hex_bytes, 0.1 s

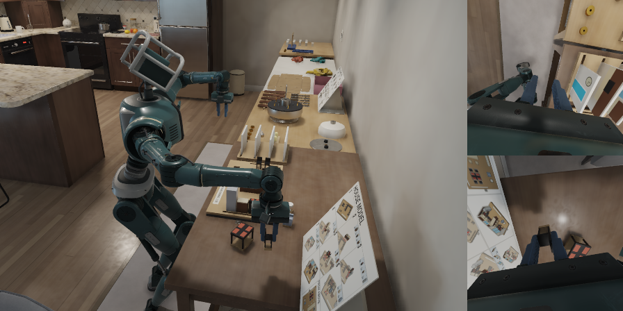R 119 715 842, 1 100 1, -100 1 6, 24. L -53 667 1798, -1 100 1, 96 1 -27, 30. Base. Camera 855, 1 46 89, 100 -1 0

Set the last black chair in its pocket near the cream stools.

6D08007C17F1809742D53800800800800800800BA7800800800
